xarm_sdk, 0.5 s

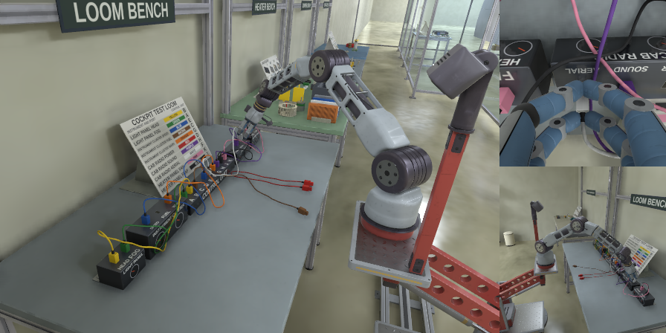R 930 -446 95, 46 1 -89, 0 100 1, 0, tips 18 -5 147, 18 6 147, -18 8 147, -18 -9 147. Base. Camera 420 1015 679, 28 -86 -44, -94 -33 4
arm.set_servo_cartesian([929.9, -445.5, 94.7, 179.4, 27.5, 179.8])
arm.set_gripper_position(0)
arm.move_thumb(18.4, -4.7, 146.7)
arm.move_index(18.4, 5.8, 147.0)
arm.move_middle(-18.4, 7.8, 147.2)
arm.move_ring(-18.4, -8.9, 147.0)
base.move(0.0, 0.0, 0.0)

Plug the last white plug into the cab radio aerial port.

arm.set_servo_cartesian([942.2, -444.7, 122.7, 179.4, 23.3, 179.8])
arm.move_thumb(18.4, 7.8, 140.7)
arm.move_index(18.4, -12.4, 137.9)
arm.move_middle(-18.4, -10.8, 138.2)
arm.move_ring(-18.4, 10.3, 138.1)
